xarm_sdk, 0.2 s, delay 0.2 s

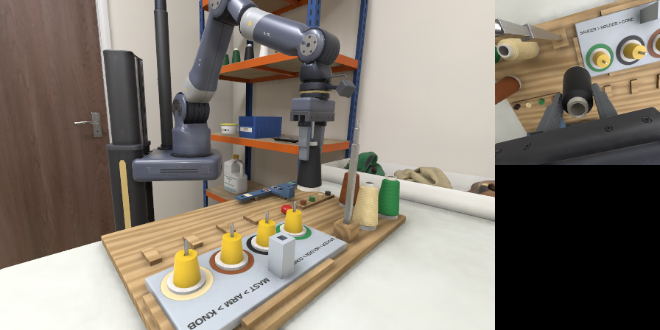R 366 -414 199, 0 0 -100, -80 -60 0, 45. Base. Camera 150 -935 284, 13 97 -21, 99 -13 2
arm.set_servo_cartesian([366.1, -414.4, 199.1, -180.0, 0.0, -53.4])
arm.set_gripper_position(346)
base.move(0.0, 0.0, 0.0)

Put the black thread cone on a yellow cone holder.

arm.set_servo_cartesian([279.7, -486.9, 224.3, -180.0, -0.1, -55.6])
arm.set_gripper_position(313)
base.move(0.1, 0.0, 0.0)
